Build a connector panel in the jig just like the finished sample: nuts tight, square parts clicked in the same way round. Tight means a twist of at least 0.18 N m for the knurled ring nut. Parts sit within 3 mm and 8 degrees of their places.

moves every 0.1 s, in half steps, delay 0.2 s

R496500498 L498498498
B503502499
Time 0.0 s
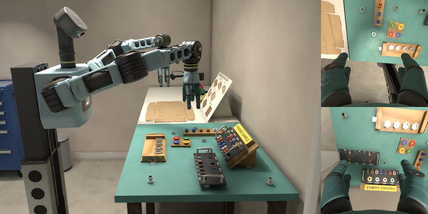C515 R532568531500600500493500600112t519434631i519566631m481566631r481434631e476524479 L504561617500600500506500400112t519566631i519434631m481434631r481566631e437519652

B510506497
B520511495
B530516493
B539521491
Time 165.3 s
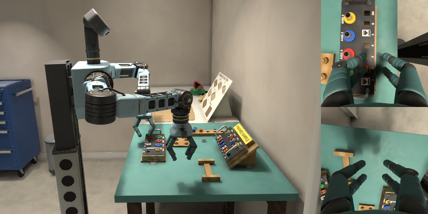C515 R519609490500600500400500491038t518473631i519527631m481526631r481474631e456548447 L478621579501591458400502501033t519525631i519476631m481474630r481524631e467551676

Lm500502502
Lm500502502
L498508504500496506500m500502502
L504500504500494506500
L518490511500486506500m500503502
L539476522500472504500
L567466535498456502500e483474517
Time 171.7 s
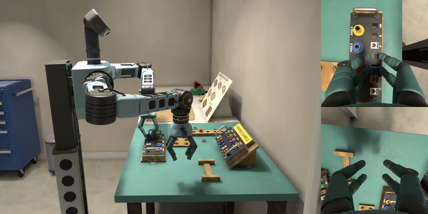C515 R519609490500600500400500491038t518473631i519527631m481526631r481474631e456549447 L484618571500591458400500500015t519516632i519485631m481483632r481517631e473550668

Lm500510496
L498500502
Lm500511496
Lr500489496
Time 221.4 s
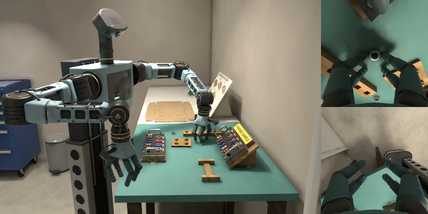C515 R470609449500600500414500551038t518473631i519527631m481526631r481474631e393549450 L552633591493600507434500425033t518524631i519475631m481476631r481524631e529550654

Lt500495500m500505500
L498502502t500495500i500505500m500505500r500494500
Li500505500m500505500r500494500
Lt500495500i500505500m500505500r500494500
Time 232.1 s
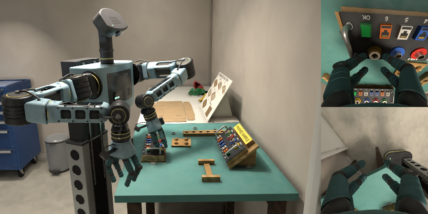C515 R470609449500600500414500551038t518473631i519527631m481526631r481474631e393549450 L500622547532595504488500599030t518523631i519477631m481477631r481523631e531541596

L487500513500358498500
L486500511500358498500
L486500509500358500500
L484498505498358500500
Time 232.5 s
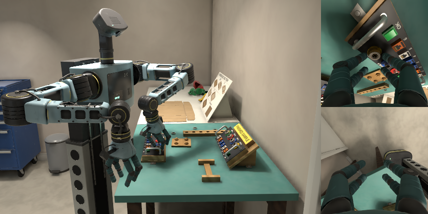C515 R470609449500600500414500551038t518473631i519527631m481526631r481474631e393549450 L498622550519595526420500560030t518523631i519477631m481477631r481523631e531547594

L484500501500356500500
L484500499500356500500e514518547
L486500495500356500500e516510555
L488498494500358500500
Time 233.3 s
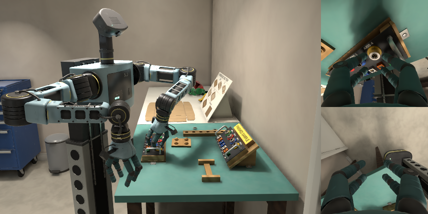C515 R470609449500600500414500551038t518473631i519527631m481526631r481474631e393549451 L493622549474595518444500417030t518523631i519477631m481477631r481523631e535553608

L498502492500402502500t500495500i500505500m500504500
L498500496500440500500t500496500i500504500m500504500r500496500
L498498502500490500500t500495498i500508497m500507498r500493498
L498500506500540500500t500490496i500517494m500514495r500485495
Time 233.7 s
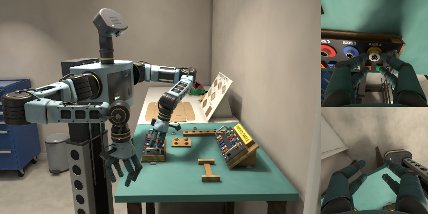C515 R470609449500600500414500551038t518473631i519527631m481526631r481474631e393549451 L492623546468595496512500401023t518519631i519480631m481481631r481519631e536554619

L497500512500584500500t500486494i500522490m500518492r500481491
L501500514500614500500t500488495i500520491m500513494r500487493
L503498516500632500500t500487496i500521492m500508497r500492497
L505498516500640500500t500488496i500519493m500505498r500495498e489490429
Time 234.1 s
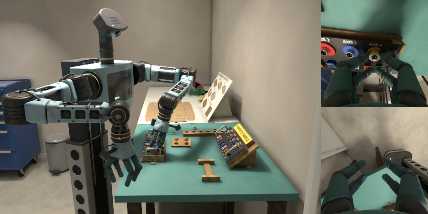C515 R470609449500600500414500551038t518473631i519527631m481526631r481474631e393549451 L492623547468595499502500400019t518517630i519482631m481492627r481506627e536555617

L507498514500642500500e487484429
L511498512500644500500t500489496i500518493m500504498r500496498
L514498511500644500500t500490497i500516494m500503499r500497499
L514498509500644500500i500515495m500502500r500499500
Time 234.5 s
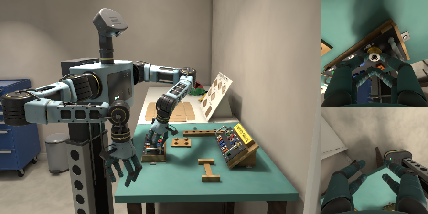C515 R470609449500600500414500551038t518473631i519527631m481526631r481474631e393549451 L493623549476595521433500426019t518517631i519482631m481493627r481506627e535554607

L514498505500642498500t500491497i500514495m500501500
L514498501500642498500i500513496m500501500r500499500
L514498497500642498500t500492498i500512496m500499500r500501500
L514498495502644498500i500511496
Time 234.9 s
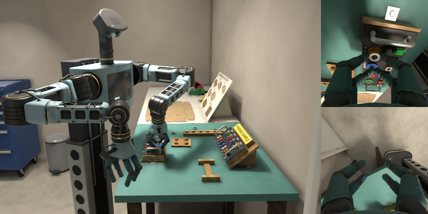C515 R470609449500600500414500551038t518473631i519527631m481526631r481474631e393549451 L496623551499595532400500498019t518518631i519482631m481493628r481506627e532551598

L512500493502644498500t500493498m500499500r500501500
L510500490502644500500i500510497m500499501r500501501
L506500488500642500500t500493498i500509497m500498501r500502501
L504500488500642500500
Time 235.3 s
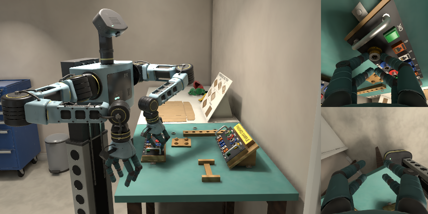C515 R470609449500600500414500551038t518473631i519527631m481526631r481474631e393549450 L499623550523595523429500571020t518518631i519482631m481492628r481507628e531547594

L501498488500636500500t500496499i500505499m500499500r500501500
L499498488500626500500t499500500i500501500m500501499r500499499
L496498492500598498500t500502500i500498500m500499500r500501500
L498500496500560498500t500504500i500496500m500497500r500503500
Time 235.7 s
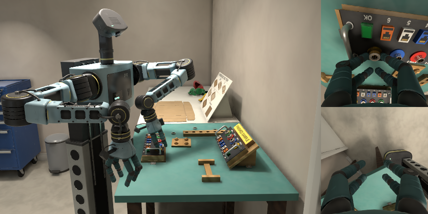C515 R470609449500600500414500551038t518473631i519527631m481526631r481474631e393549450 L500623547532595499501500600020t518518631i519482631m481490629r481509628e532541597

L498500500t500505499i500495499m500492501r500509501
Lt500504500m500490502r500511502
Lt500501500i500498500m500491502r500510502
Lm500493502r500507502
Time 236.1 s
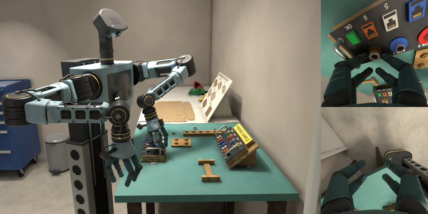C515 R470609449500600500414500551038t518473631i519527631m481526631r481474631e393549450 L500623545530594486543500590028t518522631i519478631m481488628r481511628e533537601

L500498502500494502500
L500496506500466502500r500503501
L502494510500432500500
L499494514500398500500m500499500
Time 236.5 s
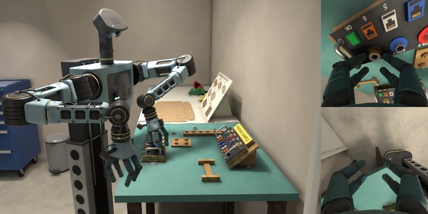C515 R470609449500600500414500551038t518473631i519527631m481526631r481474631e393549451 L499623545530594486544500590031t518523631i519476631m481479631r481521631e533537601

L499496516500376500500
L495498516500364500500
L493498518500360498500
L491500516500358498500
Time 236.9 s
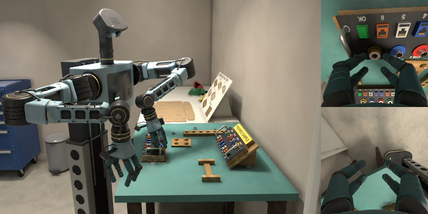C515 R470609449500600500414500551038t518473631i519527631m481526631r481474631e393549451 L500622547532595501497500600031t518523631i519476631m481477631r481523631e532541597

L489500516500358498500
L488500511500358500500
L486500509500358500500
L484498507500358500500
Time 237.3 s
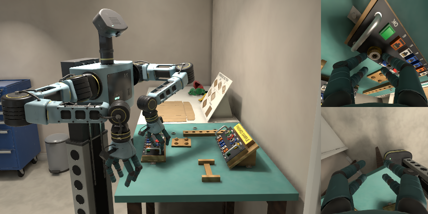C515 R470609449500600500414500551038t518473631i519527631m481526631r481474631e393549450 L498622549522595524426500568030t518523631i519477631m481477631r481523631e531547594

L484500505500356500500e512520537
L484498501500356500500e514512543
L486500497500356500500e516512553
L486500493500358500500
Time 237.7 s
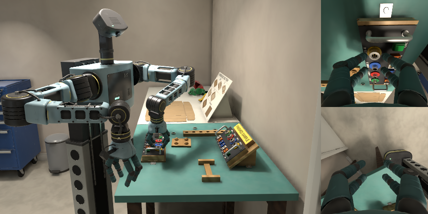C515 R470609449500600500414500551038t518473631i519527631m481526631r481474631e393549451 L495622551498595532400500494030t518523631i519477631m481477631r481523631e532551598

L488500492500358500500
L490502490500358500500
L494504490500358500500t500495500i500506500m500504500r500495500
L497504488500368500500
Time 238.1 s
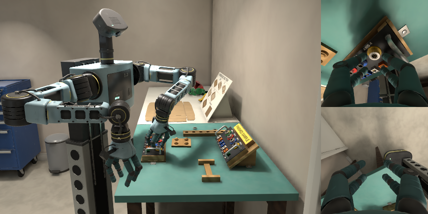C515 R470609449500600500414500551038t518473631i519527631m481526631r481474631e393549451 L493622549475595521436500423030t518523631i519477631m481477631r481523631e535553607

L498502490500384502500t500495500i500506500m500504500r500495500
L498500494500422502500t500496500i500504500m500504500r500496500
L498500498498462502500t500495498i500509497m500507498r500493498
L498500504500516500500t500489496i500517493m500514495r500485494
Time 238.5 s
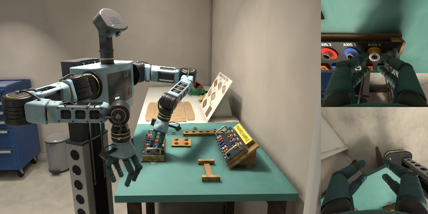C515 R470609449500600500414500551038t518473631i519527631m481526631r481474631e393549451 L492623546468595498505500400022t518519631i519481632m481480631r481519631e536555617

L498500510500564500500t500487494i500522490m500517492r500482491
L499500514500602500500t500488495i500519492m500512495r500488494
L501500516500624500500r500494498
L505500516500636500500t500489497i500518493m500505499r500496499e491490432
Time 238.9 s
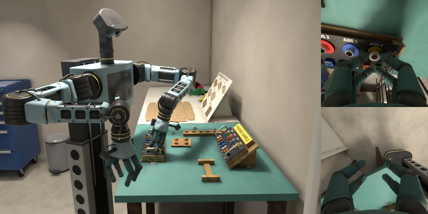C515 R470609449500600500414500551038t518473631i519527631m481526631r481474631e393549451 L492623546468595497509500400019t518517631i519482631m481492627r481506627e536555618

L507498514500642500500t500488496i500519492m500505498
L509498514500644500500i500519493r500495498
L511500512500644500500t500489496i500518493m500504498r500496498
L514500509500642500500t500490497i500516494m500503499r500497499
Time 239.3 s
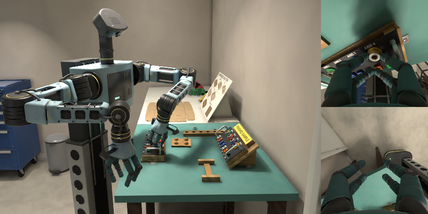C515 R470609449500600500414500551038t518473631i519527631m481526631r481474631e393549451 L493623549474595519441500419019t518517631i519482631m481493627r481506627e535554608

L514500505500642500500m500502499r500498499
L514500503500642498500i500515495m500501500r500499500
L514500499500644498500t500491498
L514500497502644498500i500514495m500501500r500499500
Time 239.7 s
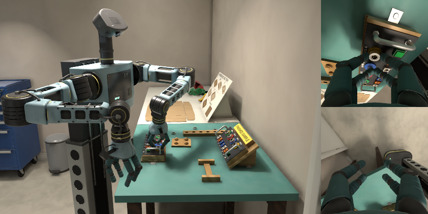C515 R470609449500600500414500551038t518473631i519527631m481526631r481474631e393549450 L495623551496595532401500487019t518517631i519482631m481493627r481506627e533552599

L514500495502644498500t500492498i500514495m500501500
L510500490502642498500t500493498i500512496m500499500r500501500
L508500490500642500500i500511497m500498501r500502501
L504500488500642500500t500494498i500509497m500497501r500503501
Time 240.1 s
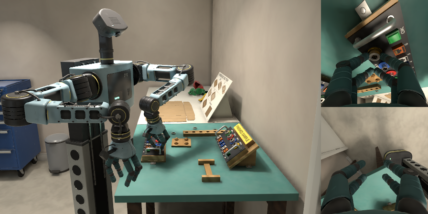C515 R470609449500600500414500551038t518473631i519527631m481526631r481474631e393549450 L498623550521595525422500563019t518518631i519482631m481492628r481506628e531548594

L503500488500642500500t500496499i500507498
L499500488500632498500t500499500i500502499m500500499r500500499
L498500490500616498500t500501500i500499500m500501499r500499499
L496500494500580498500t500503500i500497500m500498500r500502500
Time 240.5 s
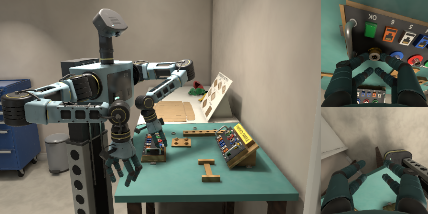C515 R470609449500600500414500551038t518473631i519527631m481526631r481474631e393549450 L500623547532595502492500600020t518518631i519482631m481490629r481509628e532542596

Lt500505500i500495500m500496501r500504501
Lt500506500i500495500m500490502r500511502
Lt500504500m500490502r500511502
Lt500501500i500499499m500491502r500510502
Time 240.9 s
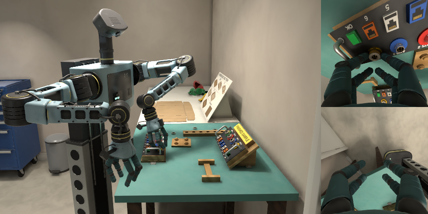C515 R470609449500600500414500551038t518473631i519527631m481526631r481474631e393549450 L499623545530594486542500591026t518521631i519479632m481489628r481510628e533538601

Lt500499500
L500498504500482500500t500498500i500501500r500504501
L502494508500450500500
L502492510500414502500m500499500
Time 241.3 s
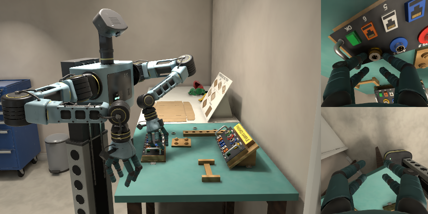C515 R470609449500600500414500551038t518473631i519527631m481526631r481474631e393549451 L499623545530594485544500590032t518524631i519476631m481479630r481520630e533538601

L501494514500384500500
L497498516500368500500
L495500518500360500500
L491500518500358500500
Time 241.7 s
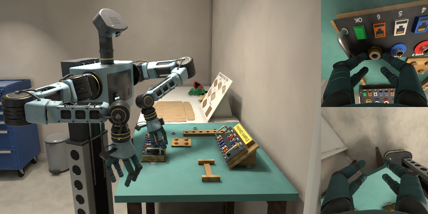C515 R470609449500600500414500551038t518473631i519527631m481526631r481474631e393549450 L500622546532595498507500600030t518523631i519477631m481478631r481522631e532540598

L489500516500358500500
L487500513500358500500
L486498511500358498500
L486498507500358498500e509522522
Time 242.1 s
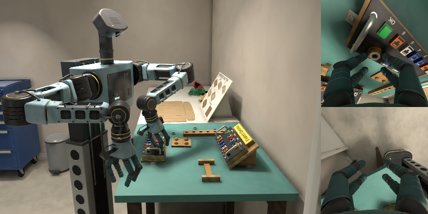C515 R470609449500600500414500551038t518473631i519527631m481526631r481474631e393549450 L499622549524595522433500574029t518523631i519477631m481477631r481522631e531546594

L484500505500358500500e511520530
L484500501500358500500e512516537
L484500499500358500500
L486500495500356500500
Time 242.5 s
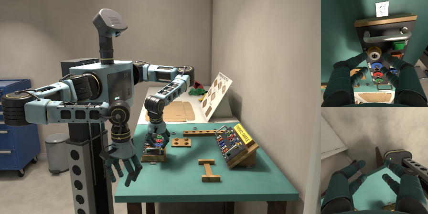C515 R470609449500600500414500551038t518473631i519527631m481526631r481474631e393549451 L496622551501595532400500504029t518523631i519477631m481477631r481522631e532551597

L488498494500356500500
L490500492500356500500
L492504490500358502500
L495506488498364502500t500495500i500506500m500504501r500496501
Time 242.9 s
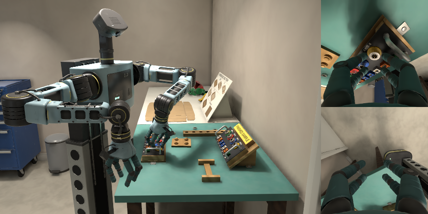C515 R470609449500600500414500551038t518473631i519527631m481526631r481474631e393549451 L493622549478595523428500430029t518523631i519477631m481477631r481522631e534553606

L496504490498374502500
L498502492500402502500t500495500i500506500m500504500r500496500
L498500496500440502500t500498499i500504499m500504499r500497499
L498500500500490500500t500492497i500513495m500511496r500489496
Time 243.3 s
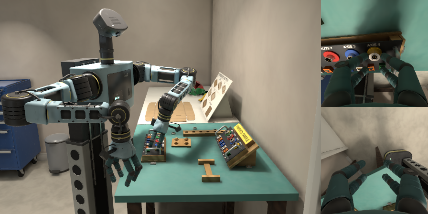C515 R470609449500600500414500551038t518473631i519527631m481526631r481474631e393549451 L492623547468595500498500400023t518520631i519480632m481480631r481520631e536555617

L498500506500540500500t500487495i500521491m500518492r500482492
L499500512500584500500t500485494i500523489m500519491r500481491
L501500514500614500500t500484494i500523489m500514493r500486493
L503500516500632500500t500485495i500523491m500508497r500492497e493488434
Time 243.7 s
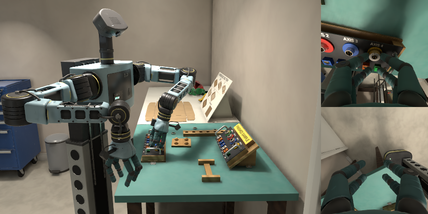C515 R470609449500600500414500551038t518473631i519527631m481526631r481474631e393549451 L492623546468595495515500401020t518518631i519482631m481489628r481511628e536555619

L505498516500640500500t500486495i500522491e489486427
L509500514500644500500m500507497r500493497
L511500512500644500500t500487495i500521491m500506497r500494497
L514500511500644498500t500488496i500519492m500505498r500495498
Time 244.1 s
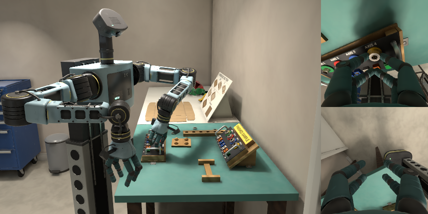C515 R470609449500600500414500551038t518473631i519527631m481526631r481474631e393549450 L492623549472595516449500414019t518517630i519482631m481494626r481506626e535554610

L514500507500642498500t500489497i500518493m500504499r500496499
L514500505502642498500m500503499r500497499
L514500501502644500500t500490497i500517494m500503499
L514500499502644500500i500515494m500502499r500498499
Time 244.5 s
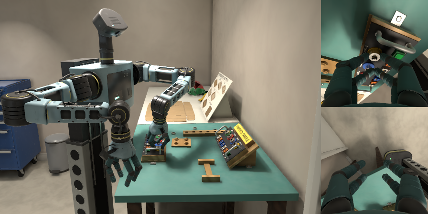C515 R470609449500600500414500551038t518473631i519527631m481526631r481474631e393549450 L495623551493595531403500477019t518518631i519482631m481494627r481506627e533552600

L514500495500644500500t500491497i500514495m500501500r500499500
L512500493500642498500t500492497i500513495m500499500r500501500
L508500490500642498500t500492498i500513496
L506500488500642498500t500493498i500512496m500499500r500501500
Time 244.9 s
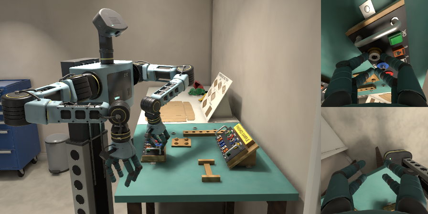C515 R470609449500600500414500551038t518473631i519527631m481526631r481474631e393549450 L498623550518595527416500555019t518518631i519482631m481493627r481507627e531548595

L505500486502644498500t500492497i500514495m500501499r500499499
L501500488502638500500t500496499i500507498m500501500r500499500
L499500488500626500500t500499500i500499500m500501500r500499500
L496500492500598500500t500502500i500497500m500498500r500502500
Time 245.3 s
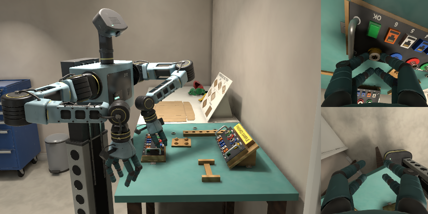C515 R470609449500600500414500551038t518473631i519527631m481526631r481474631e393549450 L500623547532595505482500598020t519518631i519482631m481492627r481508627e531543596

L498500496500560500500t500504500i500496500m500495501r500505501
L498500500t500504500i500496500
Lm500496500r500504500
hold
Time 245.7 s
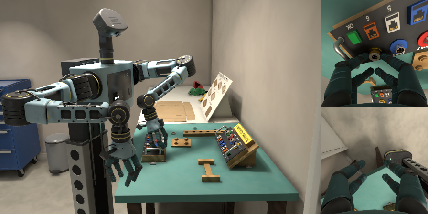C515 R470609449500600500414500551038t518473631i519527631m481526631r481474631e393549450 L499623545530595487541500591025t519520631i519480631m481491628r481509628e533538600

Lt500499500m500493501r500506501
L500498504500494500500t500499500m500492502r500508502
L500496506500466500500m500492503r500508503
L502494508500432500500t500501500m500494502r500506502
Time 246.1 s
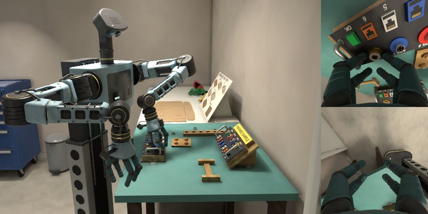C515 R470609449500600500414500551038t518473631i519527631m481526631r481474631e393549450 L499623545529595486544500590030t519523631i519477631m481487628r481513628e533538601

L499494512498398500500t500501500r500504501
L499496516500376498500r500503501
L497498518500364498500
L493498518500360500500m500499500
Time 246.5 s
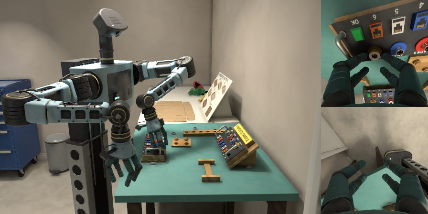C515 R470609449500600500414500551038t518473631i519527631m481526631r481474631e393549450 L500622546532595495515500599030t519523631i519477631m481479631r481521630e532540598

L491500516500358500500
L489500514500358500500
L488500511500356498500
L486500511500356498500
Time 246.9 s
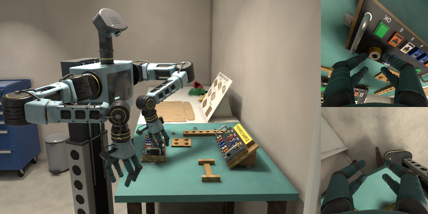C515 R470609449500600500414500551038t518473631i519527631m481526631r481474631e393549450 L499622549526595519442500581030t519523631i519477631m481478631r481523631e531545594

L484498507500358500500
L484500503500358500500
L484500499500358500500e514514543
L486500497500356500500e516512553
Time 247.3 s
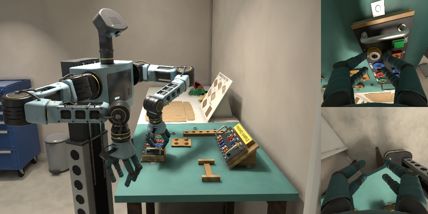C515 R470609449500600500414500551038t518473631i519527631m481526631r481474631e393549451 L496622551505595532401500513030t519523631i519477631m481477631r481523631e532551597

L486498495500356500500
L486498493500358500500
L490502490500358500500
L493506488500360502500t500495500i500506500m500504500r500495500
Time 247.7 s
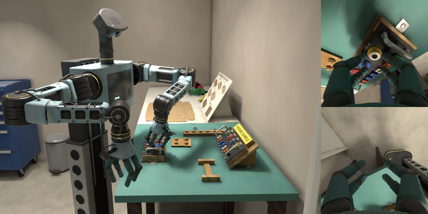C515 R470609449500600500414500551038t518473631i519527631m481526631r481474631e393549451 L493622550480595525422500438030t519523631i519477631m481477631r481523631e534553605

L497506488498368502500
L498502490498384502500t500495500i500506500m500504500r500495500
L498500494500420502500t500496500i500501500m500504500r500496500
L498500498500462502500t500497499i500506498m500504499r500495498
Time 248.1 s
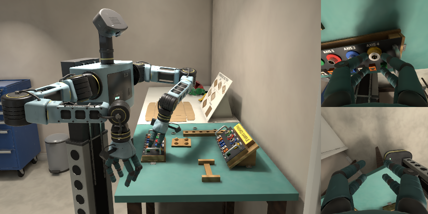C515 R470609449500600500414500551038t518473631i519527631m481526631r481474631e393549451 L492623547468595503489500401024t519520631i519480631m481480631r481520631e536555615

L500500504500518500500t500492497i500515494m500511496r500487495
L500500510500564500500t500487494i500523490m500518492r500481491
L499500514500602500500t500486494i500523490m500517492r500483492
L501500516500624500500t500486495i500523490m500512495
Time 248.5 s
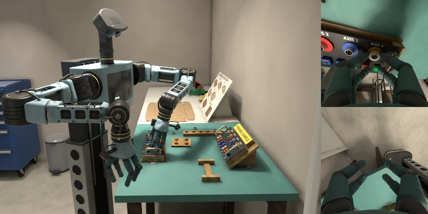C515 R470609449500600500414500551038t518473631i519527631m481526631r481474631e393549451 L492623546468595494519500402021t518518631i519481631m481485630r481514630e536556620

L505500516500636500500m500508497r500492497e491486430
L507500516500640500500e487484425
L509500514500642500500i500522491
L511500512500644500500
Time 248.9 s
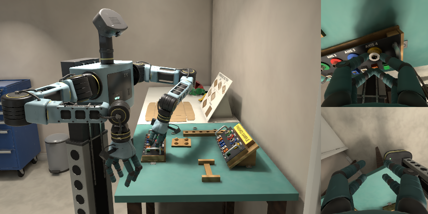C515 R470609449500600500414500551038t518473631i519527631m481526631r481474631e393549450 L492623548471595513458500409019t519517630i519482631m481493627r481505626e535555611

L514500509500644498500t500488496i500521492m500506497r500494497
L516500505500644498500t500489497i500520493r500495498
L516500503502644498500i500519493m500505498r500496498
L516500499502644498500t500490497m500504498
